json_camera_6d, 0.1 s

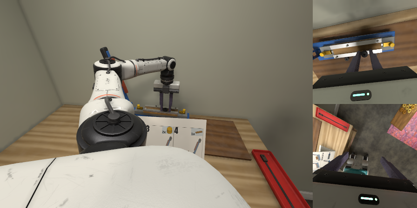R 372 139 -24, 0 85 53, 18 52 -83, 128. L 53 29 789, 0 85 53, 98 9 -15, 35. Base. Head 80 32. Camera 565, 0 -85 -53
{"right": {"position": [0.372, 0.139, -0.024], "rotation": [0.983, -0.096, 0.153, 0.181, 0.522, -0.833], "gripper": 0.128}, "left": {"position": [0.053, 0.029, 0.789], "rotation": [0.177, -0.522, 0.834, 0.984, 0.093, -0.150], "gripper": 0.035}, "base": [0.000, 0.000, 0.000], "head": [1.389, 0.560]}

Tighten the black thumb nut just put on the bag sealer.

{"right": {"position": [0.372, 0.139, -0.024], "rotation": [0.984, -0.096, 0.153, 0.181, 0.522, -0.833], "gripper": 0.128}, "left": {"position": [0.053, 0.029, 0.789], "rotation": [-0.275, -0.510, 0.815, 0.961, -0.147, 0.233], "gripper": 0.035}, "base": [0.000, 0.000, 0.000], "head": [1.388, 0.559]}
